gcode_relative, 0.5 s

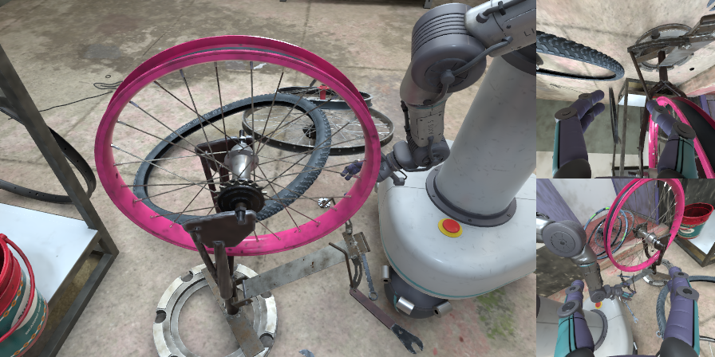R 301 -89 674, 18 87 -47, 93 -31 -22, 83, tips 0 -50 96, 8 49 97, -8 49 97. L 279 73 325, 72 3 -69, -4 100 0, 43, tips 0 28 96, 8 -27 97, -8 -27 97. Camera 360 595 877, 11 -68 -73, -99 -15 -1

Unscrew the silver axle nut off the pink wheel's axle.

T2 G91 G1 X2.8 Y-21.0 Z10.9 A0.0 B0.0 C0.0 S43.6
